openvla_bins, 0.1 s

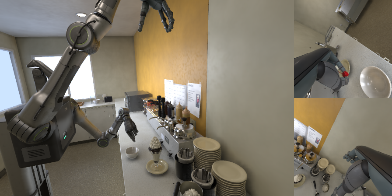R 35 -319 630, 6 98 20, 97 -11 23, 114, tips 18 -13 147, 25 124 148, 5 125 149, -15 125 145, -33 123 122. L -107 336 1112, 42 89 18, -15 -12 98, 6, tips 18 -38 148, 18 -73 149, 8 -52 82, -12 -49 73, -25 -48 66. Camera 712, -6 -98 -20

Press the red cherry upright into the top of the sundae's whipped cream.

128 128 128 128 128 128 255 128 128 128 128 128 128 128 128 128 128 128 128 128 128 128 137 116 117 126 132 128 0 128 128 128 128 128 128 128 128 128 128 128 128 128 128 128
